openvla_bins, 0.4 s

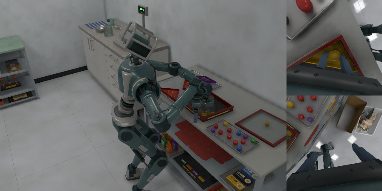R 306 116 1520, 5 86 51, -13 51 -85, 110. L 439 134 1845, 5 85 52, -95 -12 28, 36. Base. Camera 1118, -5 -85 -52

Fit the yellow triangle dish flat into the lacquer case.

128 128 128 128 128 128 255 128 128 128 128 128 128 118 128 128 128
